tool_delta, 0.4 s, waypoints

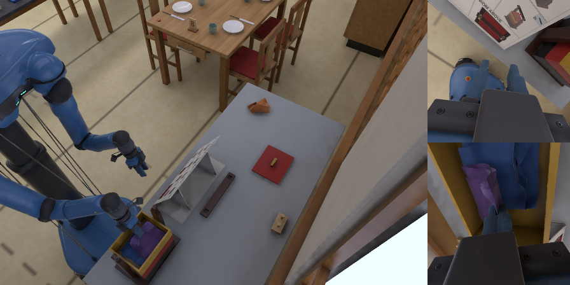R -323 1303 445, 34 91 -22, -76 40 51, 3. L -340 1290 743, 29 94 -18, -6 -17 -98, 31. Base. Camera 1531, 0 82 58, 100 0 0

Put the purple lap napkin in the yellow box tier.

R500504503500500500498 L500500500 B500500500
